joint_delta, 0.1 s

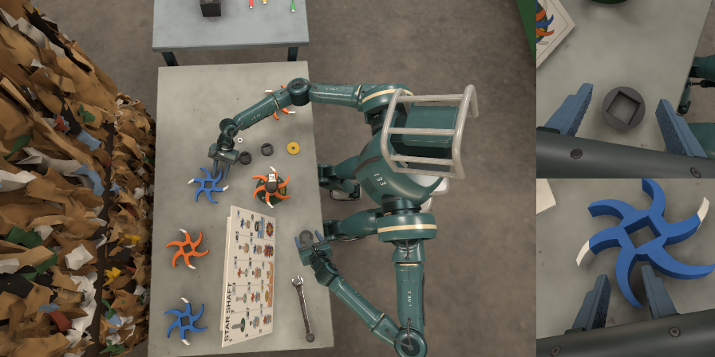R joints 70 22 -74 51 -75 53 -54, 655 -68 17, 26 66 -71, 93 -37 0, 36. L joints 65 88 -87 134 -77 40 -43, 322 204 46, 17 -65 -74, -97 -26 1, 72. Torso joints 280. Base. Camera 487 308 1332, -2 -26 -97, -100 4 1

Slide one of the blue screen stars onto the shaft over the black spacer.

R501501500501500501501464 B500500500
